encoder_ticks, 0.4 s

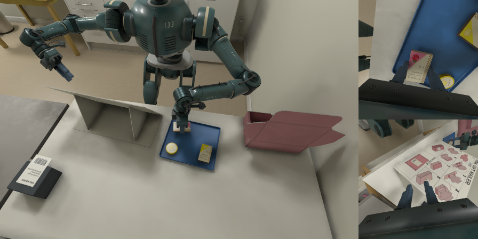R joints 131 112 -115 113 -59 83 -159, 332 -392 179, 31 64 -70, 11 71 69, 30. L joints 67 43 -71 109 75 -98 -19, 430 172 46, 0 0 -100, 99 16 0, 48. Torso joints 331. Base. Camera 843 241 738, -54 -11 -83, -18 98 -1
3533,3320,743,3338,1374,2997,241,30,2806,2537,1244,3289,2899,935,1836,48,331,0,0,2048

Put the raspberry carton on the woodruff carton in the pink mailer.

3533,3319,744,3338,1374,2997,241,30,2865,2652,1315,3335,3007,868,1967,39,330,0,0,2048
